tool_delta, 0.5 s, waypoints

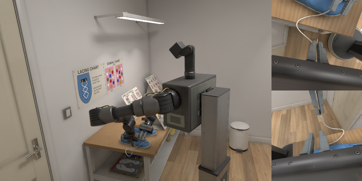R -10 759 1394, -44 53 -73, -88 -9 46, 16. L -76 762 1313, 5 94 33, 93 8 -37, 5. Base. Camera 852, -2 25 97, 100 7 0

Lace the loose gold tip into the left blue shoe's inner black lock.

R510497531500501500500 L534529502495512510495 B500500500
